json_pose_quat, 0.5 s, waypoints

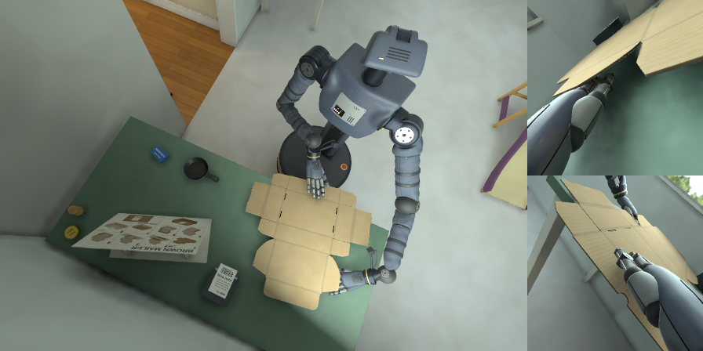R 337 90 768, 17 21 -96, 63 73 27, 29, tips 56 104 74, 27 144 97, 4 153 102, -18 145 97, -40 123 85. L 623 438 749, 28 -22 -93, -74 57 -36, 29, tips 55 -104 74, 27 -143 97, 4 -153 102, -18 -145 98, -40 -123 85. Base. Camera 795 65 1981, -25 -15 -96, -65 75 5
{"right": {"position": [0.337, 0.090, 0.768], "rotation": [0.046, 0.347, 0.928, 0.128], "gripper": 0.029, "thumb": [0.056, 0.104, 0.074], "index": [0.027, 0.144, 0.097], "middle": [0.004, 0.153, 0.102], "ring": [-0.018, 0.145, 0.097], "little": [-0.040, 0.123, 0.085]}, "left": {"position": [0.623, 0.438, 0.749], "rotation": [0.080, -0.435, 0.882, -0.165], "gripper": 0.029, "thumb": [0.055, -0.104, 0.074], "index": [0.027, -0.143, 0.097], "middle": [0.004, -0.153, 0.102], "ring": [-0.018, -0.145, 0.098], "little": [-0.040, -0.123, 0.085]}, "base": [0.000, 0.000, 0.000]}

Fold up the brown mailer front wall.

{"right": {"position": [0.382, 0.188, 0.767], "rotation": [0.067, 0.411, 0.898, 0.143], "index": [0.027, 0.143, 0.097]}, "left": {"position": [0.623, 0.439, 0.749], "middle": [0.004, -0.154, 0.102], "ring": [-0.018, -0.144, 0.098], "little": [-0.040, -0.122, 0.085]}}
